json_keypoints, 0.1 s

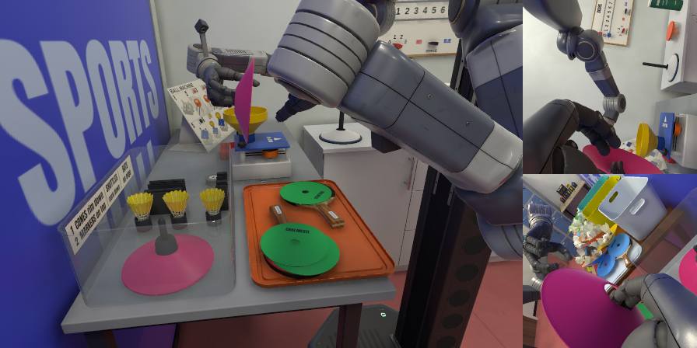R 421 -73 329, -86 46 -21, 51 81 -29, 56, tips 15 12 124, 23 85 125, 6 81 124, -10 43 56, -22 42 51. L 365 181 338, 33 -73 -60, 65 64 -42, 30, tips 15 -24 124, 24 -69 125, 7 -70 125, -10 -40 66, -21 -39 60. Base. Camera 450 653 435, -7 -91 -40, -100 9 -3
{"right": {"points": [524.5, -128.8, 353.6, 402.0, -103.9, 339.7, 440.3, -42.3, 318.1], "thumb": [15.0, 12.2, 124.1], "index": [23.3, 85.2, 125.0], "middle": [6.4, 80.6, 124.3], "ring": [-10.3, 42.9, 55.6], "little": [-21.9, 41.9, 51.1]}, "left": {"points": [325.3, 268.6, 409.7, 381.0, 196.7, 327.4, 348.6, 164.8, 348.6], "thumb": [15.4, -24.0, 123.9], "index": [24.0, -68.9, 125.2], "middle": [6.9, -69.5, 125.3], "ring": [-10.1, -39.9, 66.1], "little": [-21.1, -39.3, 59.8]}, "base": [0.0, 0.0, 0.000]}

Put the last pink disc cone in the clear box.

{"right": {"points": [541.4, -132.2, 361.3, 430.5, -98.5, 317.9, 467.1, -52.8, 302.2], "thumb": [15.7, 21.9, 123.4], "index": [23.2, 78.3, 125.1], "middle": [6.4, 78.7, 124.3], "ring": [-10.7, 42.4, 56.0], "little": [-21.4, 41.9, 51.2]}, "left": {"points": [338.6, 275.4, 415.7, 389.8, 223.8, 317.0, 365.8, 184.8, 337.7], "thumb": [15.5, -24.9, 123.5], "index": [24.0, -69.2, 124.9], "middle": [6.9, -69.7, 125.4], "ring": [-10.2, -39.8, 66.1], "little": [-21.5, -39.5, 59.1]}}
